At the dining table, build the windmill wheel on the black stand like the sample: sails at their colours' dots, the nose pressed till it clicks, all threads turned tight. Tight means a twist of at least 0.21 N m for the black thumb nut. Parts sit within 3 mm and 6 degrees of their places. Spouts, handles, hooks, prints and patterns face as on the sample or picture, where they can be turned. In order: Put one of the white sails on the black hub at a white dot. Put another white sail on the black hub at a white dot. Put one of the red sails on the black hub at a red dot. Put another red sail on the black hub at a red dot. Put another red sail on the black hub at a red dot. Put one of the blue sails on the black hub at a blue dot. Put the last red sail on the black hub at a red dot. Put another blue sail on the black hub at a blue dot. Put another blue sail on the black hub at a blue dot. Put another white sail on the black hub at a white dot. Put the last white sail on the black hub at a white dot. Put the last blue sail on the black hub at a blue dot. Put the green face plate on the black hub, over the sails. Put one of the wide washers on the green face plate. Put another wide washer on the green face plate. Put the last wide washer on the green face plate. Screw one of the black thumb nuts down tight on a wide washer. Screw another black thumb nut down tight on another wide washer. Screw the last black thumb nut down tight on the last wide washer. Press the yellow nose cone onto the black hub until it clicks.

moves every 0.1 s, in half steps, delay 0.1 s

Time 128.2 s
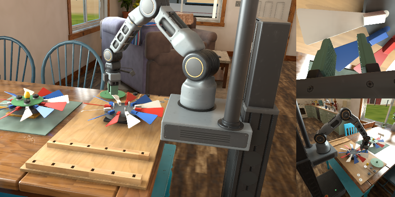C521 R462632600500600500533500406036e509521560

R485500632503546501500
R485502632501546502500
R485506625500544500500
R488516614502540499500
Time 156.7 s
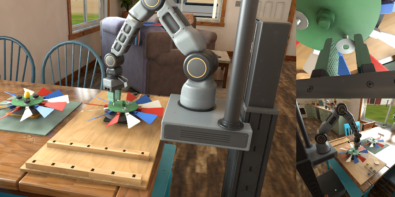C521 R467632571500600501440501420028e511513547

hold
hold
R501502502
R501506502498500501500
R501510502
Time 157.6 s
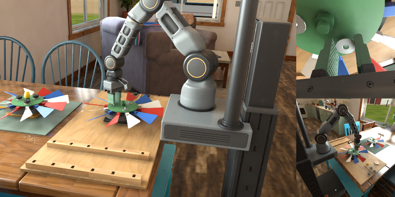C521 R467635571500600500440500420028e509515548

R500512500
R498510501
R498510501
R500506500
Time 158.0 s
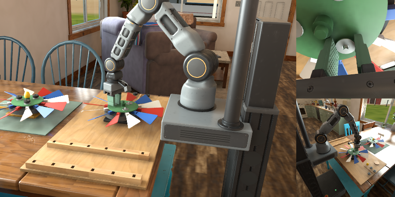C521 R467638571500600500440500420028e508516549

hold
R500500500
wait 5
R500500500500500500510
R500500500500500500507
hold
hold
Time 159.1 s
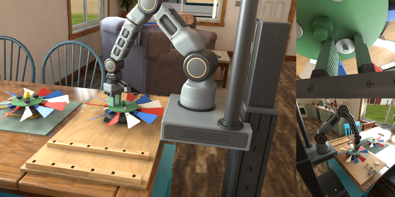C521 R467638571500600500440500420029e508517549

hold
hold
R500494500
R500480500
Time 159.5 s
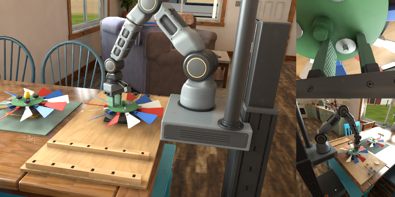C521 R467638571500600500440500420035e508516549

R504466511500492500500
R510456535500472500500
R514460554500456500500
R517478562500450500500
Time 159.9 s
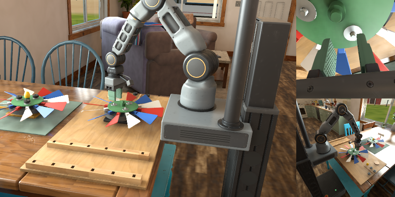C521 R468630576500600500451500413035e512513549

R517494564500448500500
R519500563500446500500
R517500562502448499500
R517500562502448499500
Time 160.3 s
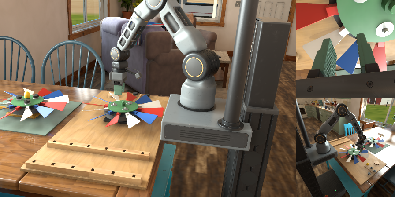C521 R472629589499600499488499401035e515513554

R517500562502448499500
R517500564500448500500
R520500573500440500500
R527500599502418499500
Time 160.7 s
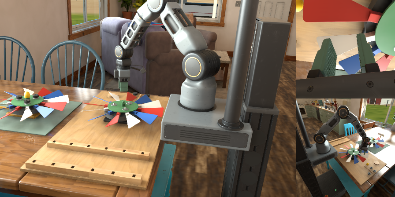C521 R476629603500600499527499404035e517516561

R533508618502402499500
R536528625502396499500
R533552618502400499500
R526578597502418499500
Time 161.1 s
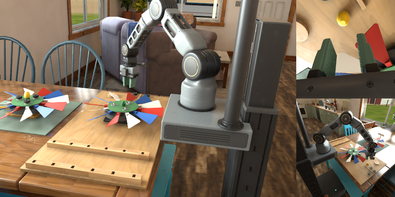C521 R483633627500600499583499444035e519525573

R519584570502440499500
R510562535502468499500
R502534512
R498514501
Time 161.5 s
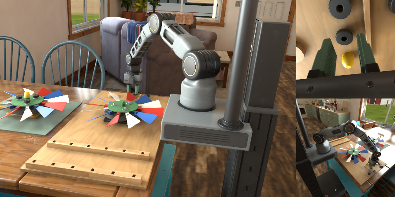C521 R486647640501600499597499478035e519542585

hold
hold
hold
R498510501
R498520501
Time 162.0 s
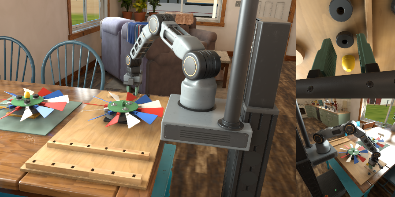C521 R486648640500600500597499477035e519542585

R498524501
R499522503501500502465
hold
R500504500
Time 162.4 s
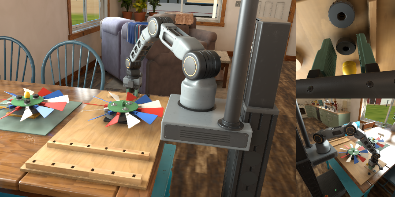C521 R486653640500600500597500477035e518546586

hold
hold
hold
hold
R500494500
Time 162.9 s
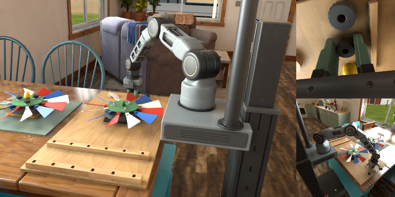C521 R486653640500600500597500477027e518546586

R500482500
R501452496500498500500
R499426484500494500500
R498412450500482500500
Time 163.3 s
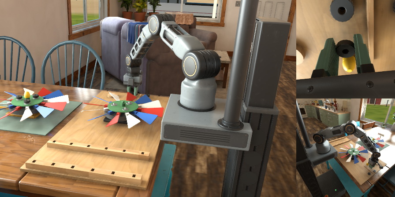C521 R486646639500600500598500478027e519542585

R497412415499468498500
R494432388499458498500
R494460375499454498500
R492482370500452500500
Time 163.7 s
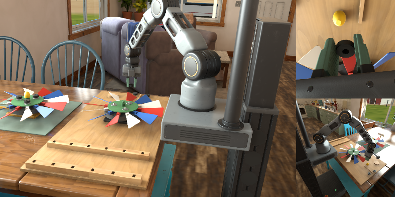C521 R485630620500600501600500503027e521523573

R493494365498450501500
R493502365497450499500
R493502367499450498500
R493502367500450500500
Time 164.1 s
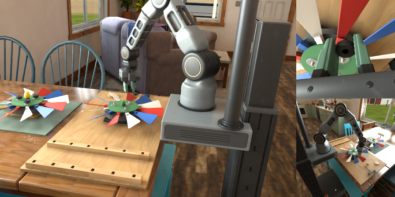C521 R483629592500600500592500538027e521512558

R492502370498452501500
R493504378498456501500
R493508392498460501500
R495514428498472501500
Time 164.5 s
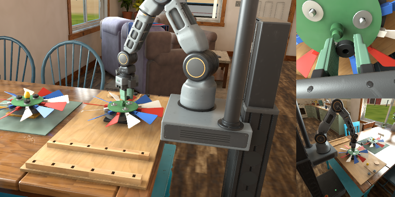C521 R482629566500600501575500567027e520506545

R496518463498486501500
R498516488
R499512496
hold
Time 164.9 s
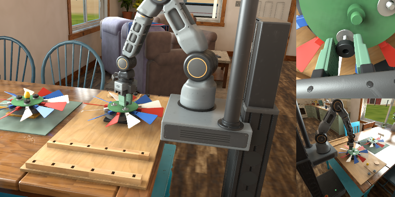C521 R482632559499600500568501573027e517507541

hold
hold
hold
R500504500501500497500
R500508500
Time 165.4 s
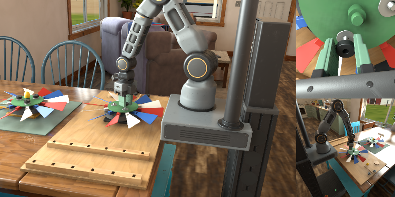C521 R481633559500600500568500573027e517507542

R500512500
R500512500
R500510500
R500508500
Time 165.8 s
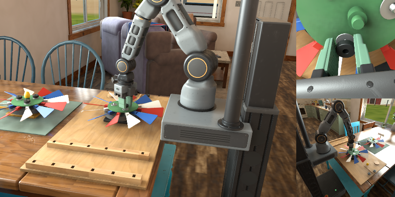C521 R482635559501600500568499573027e515508542

hold
hold
R500502500500528500500
R500500500500560500500
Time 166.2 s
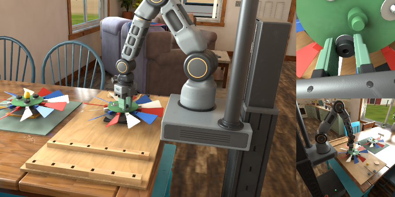C521 R481635559500600500569500572026e514509543

R500500500500590500500
R499500498500606500500
R499500498498616501500
R499500498498616501500
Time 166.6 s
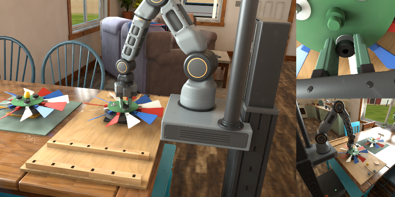C521 R482635559501600500600499501026e514509543

R499500498498616501500
R499500498499618503500
R499500498499618503500
R497500499499618503500
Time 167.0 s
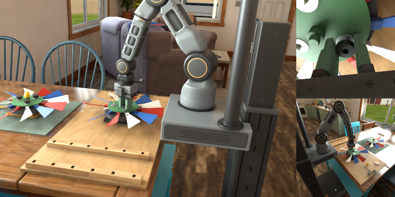C521 R482635559501600500574499433026e514509543

R497500499498618501500
R497500499498618501500
R497500499501618502500
R497500499499618503500
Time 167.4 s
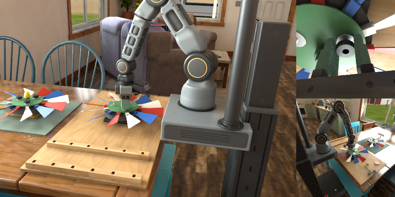C521 R482635559501600500497500400026e514509543

R498500501499618503500
R498500501499618503500
R498500501499618503500
R498500501499616503500
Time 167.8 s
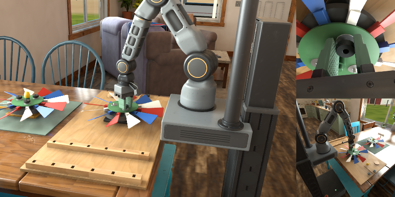C521 R482636558500600500422500438026e514509543

R498500501499618503500
R498500501499618503500
R498500501499616503500
R498500501499616503500
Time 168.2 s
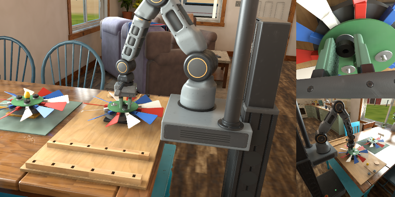C521 R482636558501600500402501519026e514509543

R498500501499618503500
R500500500501618502500
R500500500501618502500
R500500500501614504500
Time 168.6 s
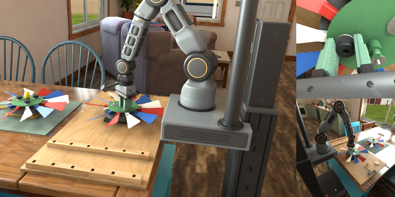C521 R481636558501600500450500587026e514509543

R500500500501598504500
R500500500500576500510
R500500500500544500505
hold
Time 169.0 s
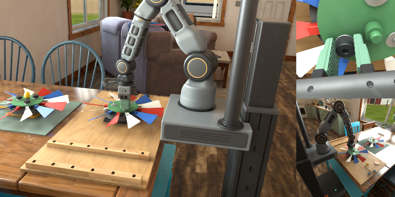C521 R481636559501600500513500599026e514509543

hold
hold
hold
R500500500500496500500
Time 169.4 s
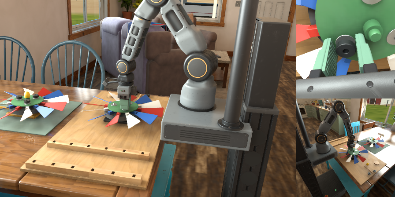C521 R481636558500600500516500599031e514509543

R500502500500472500500
R500502500500444500500
R500500500502416499500
R500500500502398499500
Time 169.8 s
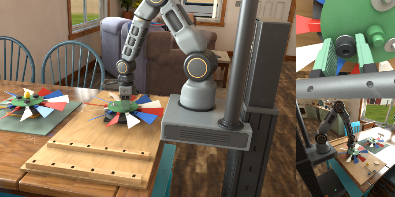C521 R481636558500600501478500598031e514509543

R500500500500390500500
R500500500500386500500
R500500500500386500500
R500500500502388499500
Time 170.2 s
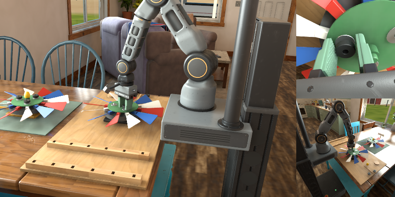C521 R481636558500600500419500558031e514509543

R501500502502388499500
R500500500500388500500
R500500500500388500500
R500500500502386499500
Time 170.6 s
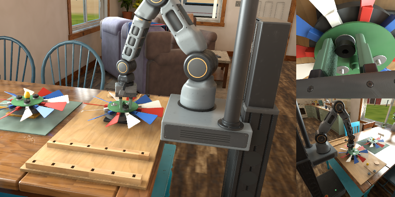C521 R481636558499600500402499480031e514509543

R500500500502388499500
R500500500500388500500
R500500500500388500500
R500500500502386499500
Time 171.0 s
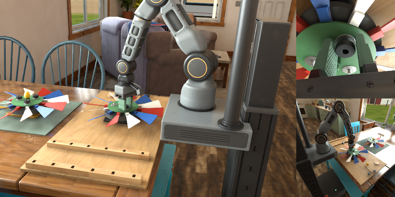C521 R482636558499600499449499414031e514509543

R500500500502388499500
R500500500502386499500
R500500500500388500500
R500500500500386500500
